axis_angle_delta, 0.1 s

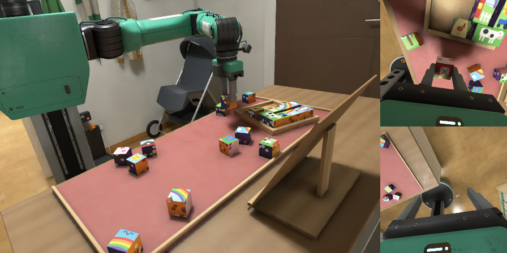R 514 -199 330, 0 0 -100, 0 -100 0, 110. L 393 540 114, -1 0 -100, 100 -3 -1, 39. Base. Camera 1077 73 385, -83 38 -41, 46 88 -11

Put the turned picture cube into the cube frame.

right rotation: 0.65 -0.76 -0.01 0.1
left position: 0.8 5.9 -0.1; rotation: 0.05 -0.06 -1.00 1.6; gripper: 3.5
base: 0.0 0.0 0.0
